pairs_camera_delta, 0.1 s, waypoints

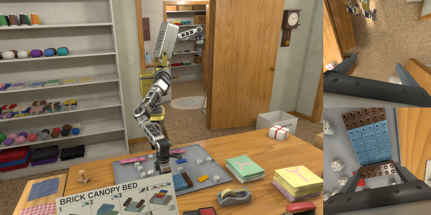R 13 379 1097, 4 94 35, 30 32 -90, 95. L 336 -480 1891, 5 94 35, -1 -35 94, 110. Base. Camera 795, -4 -94 -35

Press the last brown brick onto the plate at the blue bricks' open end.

R: position x=+1 y=+15 z=+6 grip=-9 | L: position x=+0 y=+0 z=+0 | base forward=+0 left=+0 turn_left=+0.0
